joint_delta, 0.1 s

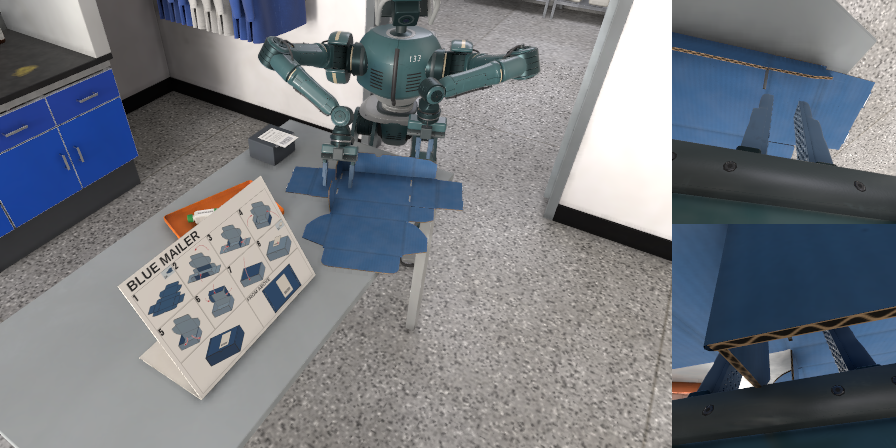R joints 115 31 -126 109 -107 55 -97, 521 -126 18, 48 2 -88, -3 100 0, 70. L joints 120 33 -112 102 -67 81 -117, 442 129 110, 1 0 -100, -1 100 0, 22. Torso joints 253. Base. Camera 1785 124 964, -74 -15 -66, -20 98 0

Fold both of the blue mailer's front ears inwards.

R492500490512462496532500 L522549492590496495538478 T499
